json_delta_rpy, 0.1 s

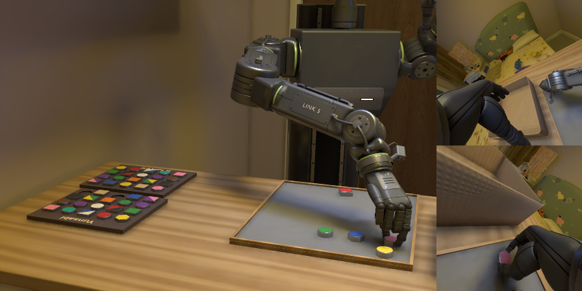R 680 -59 23, 0 0 -100, 97 25 0, 13, tips 13 21 105, 13 57 106, 6 37 56, -8 34 50, -18 34 46. L 510 56 373, 0 0 -100, -100 0 0, 81, tips 13 10 103, 18 -89 104, 3 -90 105, -11 -90 102, -24 -88 86. Base. Camera 1631 -426 415, -97 5 -23, 5 100 1

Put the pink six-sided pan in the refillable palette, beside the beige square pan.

{"right": {"position": {"x": -1.1, "y": -2.9, "z": 6.3}, "grip": 0.00}}
